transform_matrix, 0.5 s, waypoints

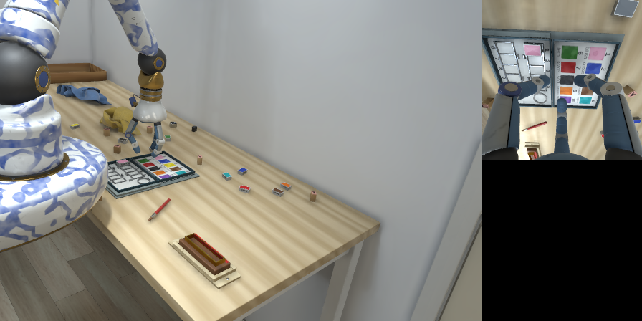R 422 156 68, -1 0 -100, 89 -46 -1, 44, tips 0 -30 147, 27 15 147, -25 15 146. Base. Camera -121 -761 517, 65 65 -40, 74 -67 12
matrix: 0.457 0.889 -0.009 0.422 0.889 -0.457 -0.003 0.156 -0.006 -0.007 -1.000 0.068; gripper: 0.044; thumb: 0.000 -0.030 0.147; index: 0.027 0.015 0.147; middle: -0.025 0.015 0.146
base: 0.000 0.000 0.000

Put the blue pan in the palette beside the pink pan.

matrix: 0.340 0.940 -0.010 0.576 0.940 -0.340 0.000 0.052 -0.003 -0.009 -1.000 0.067; index: 0.026 0.015 0.147; middle: -0.027 0.015 0.146
